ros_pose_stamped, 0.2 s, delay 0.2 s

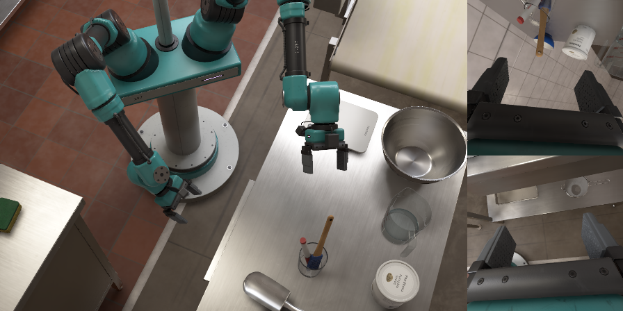R 673 -115 172, 46 53 -71, 75 -66 -1, 94. L 793 253 426, 78 -23 -58, 7 96 -28, 94. Camera 1382 -202 1774, -46 15 -88, 32 95 0
right_pose: {position: {x: 0.6726, y: -0.1149, z: 0.1715}, orientation: {x: -0.843, y: -0.381, z: -0.345, w: 0.160}}
right_gripper: {position: 0.0940}
left_pose: {position: {x: 0.7931, y: 0.2529, z: 0.4256}, orientation: {x: -0.029, y: 0.890, z: -0.141, w: 0.433}}
left_gripper: {position: 0.0938}

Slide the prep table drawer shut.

finished: true
